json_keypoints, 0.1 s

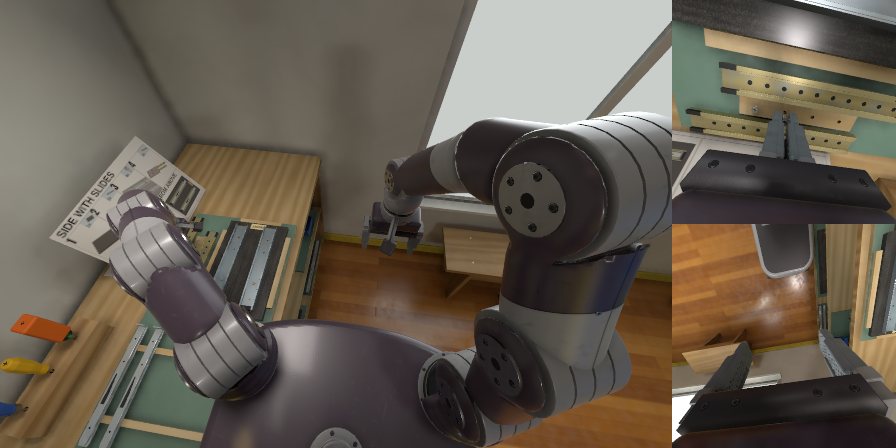R 345 -60 332, 0 0 -100, 0 100 0, 94. L 386 579 63, 1 1 -100, -100 0 -1, 8. Base. Camera 13 13 890, 55 8 -83, 15 -99 0
{"right": {"points": [345.1, -59.8, 452.1, 344.9, -117.1, 332.2, 344.9, -3.1, 332.0]}, "left": {"points": [384.9, 577.3, 183.1, 372.3, 578.5, 62.9, 400.4, 578.6, 63.3]}, "base": [0.0, 0.0, 0.000]}

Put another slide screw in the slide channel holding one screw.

{"right": {"points": [344.8, -60.4, 452.2, 344.7, -117.5, 332.2, 344.7, -3.5, 332.1]}, "left": {"points": [387.4, 555.7, 205.7, 375.5, 556.5, 85.6, 401.7, 556.6, 85.8]}}
